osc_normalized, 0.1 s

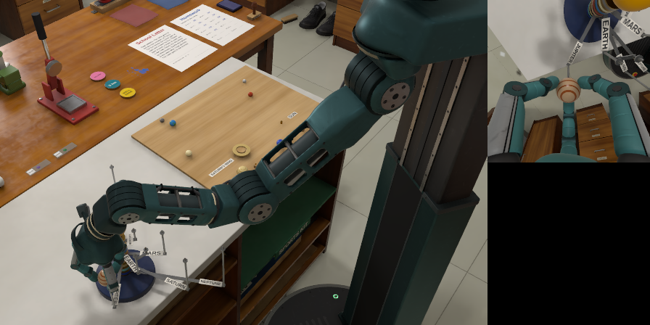R 654 14 198, 0 0 -100, -95 32 0, 32, tips 0 -25 152, 21 12 152, -21 12 152. Base. Camera 606 735 1167, -24 -69 -69, -95 31 2

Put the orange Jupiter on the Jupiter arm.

[0.000, 0.000, 0.000, 0.000, 0.000, 0.000, 0.76, 0.000, -0.025, 0.011, 0.019, 0.019, 0.006, -0.026, 0.025, 0.007, 0.000, 0.000, 0.000]
